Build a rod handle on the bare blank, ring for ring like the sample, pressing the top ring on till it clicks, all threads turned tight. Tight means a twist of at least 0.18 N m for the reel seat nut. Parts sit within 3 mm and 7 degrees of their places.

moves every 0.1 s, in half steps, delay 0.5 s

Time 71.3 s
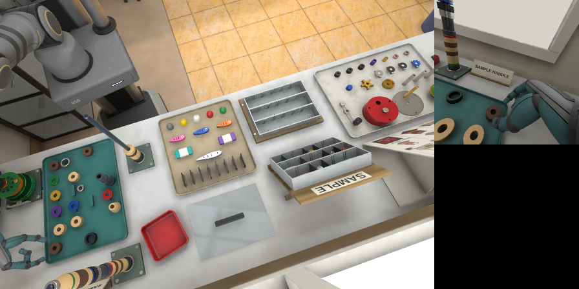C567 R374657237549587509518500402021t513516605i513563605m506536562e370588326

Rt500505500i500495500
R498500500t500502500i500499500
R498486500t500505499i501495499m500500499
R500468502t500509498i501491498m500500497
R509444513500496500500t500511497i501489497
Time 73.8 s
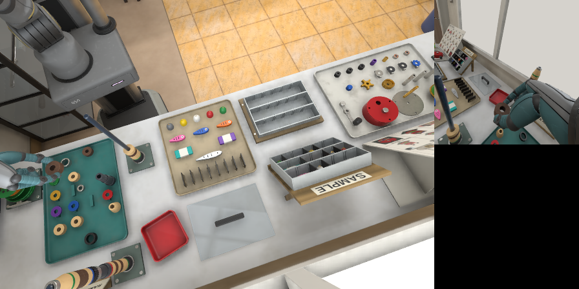C567 R410604280538587532565500424014t513521604i512558605m506537553e374556360

R544494559
R527502535
hold
hold
hold
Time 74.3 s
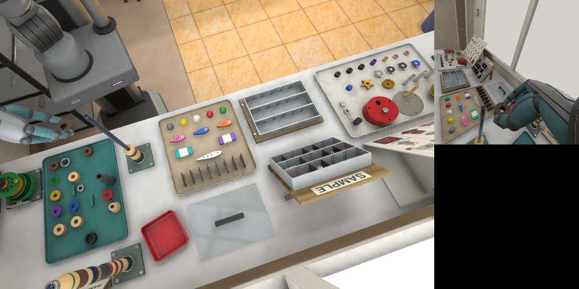C567 R422591296532587538576500435014t513521604i512558605m506537553e370552369

Rt499511497
hold
hold
hold
hold
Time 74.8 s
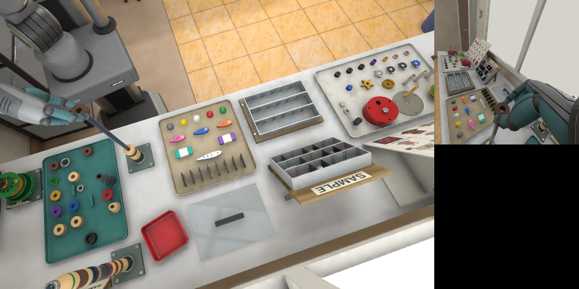C567 R427591302532587538576500436014t513521604i512558605m506537553e366551373

hold
hold
R500506498t502511498
R500512500
R500518500
R500524500
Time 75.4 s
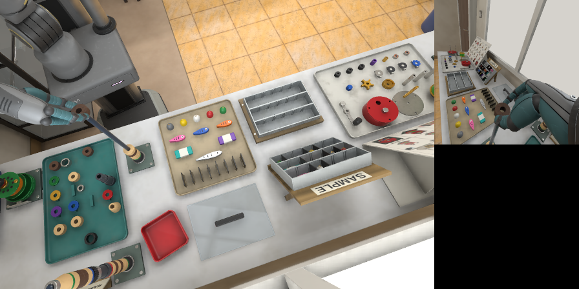C567 R427591302532587538576500436014t511521604i512558605m506537553e366551373

R500532498
R500544498
R500570498
R500594498
R500618498
R500630498
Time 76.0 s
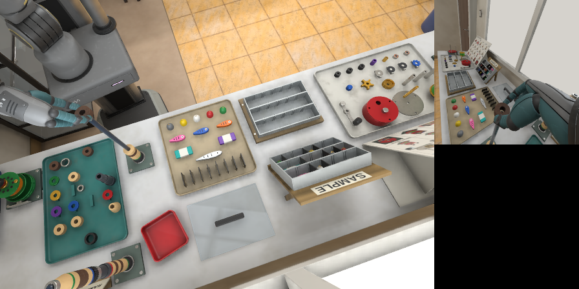C567 R427594302532586538577500436014t513521605i512558605m506537553e366551373

R498638500
R498640500e548520466
R498634500e552524463
R498622498
R498596498
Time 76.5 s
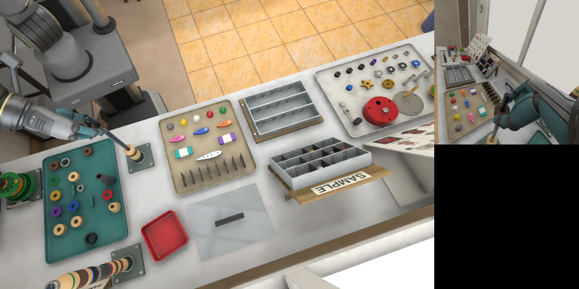C567 R427609302532586539577500436014t513521605i512557605m506537553e368551372

R498568498
R498540498
R500520500t500509498i501492498
Rt500503500i501497500
R500500500t500499500i500501500
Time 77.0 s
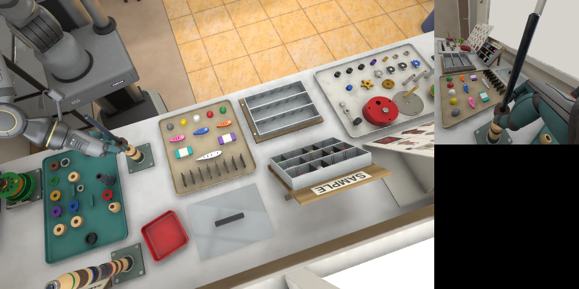C567 R427635302532586539577500436014t513521605i512557605m506537553e377555365

Rt500499500i500501500
Rt500498500i500502500
Rt500498500i500502500
Rt500494500i500505500m500500501
Rt500496500i500504500m500499505
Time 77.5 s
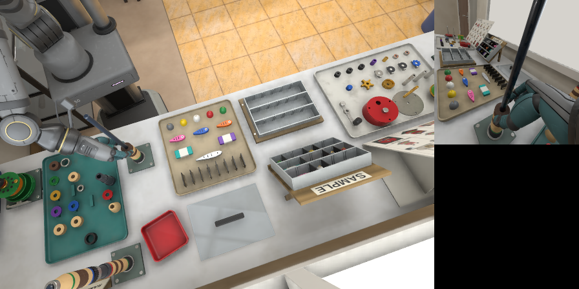C567 R427642302532586539577500436015t513520605i512558605m506537553e380557362

Rm500500505
R497498496m500500505
R489496486t500499500i500501500m500500505
R474494471500502500500
R448494445500506500500
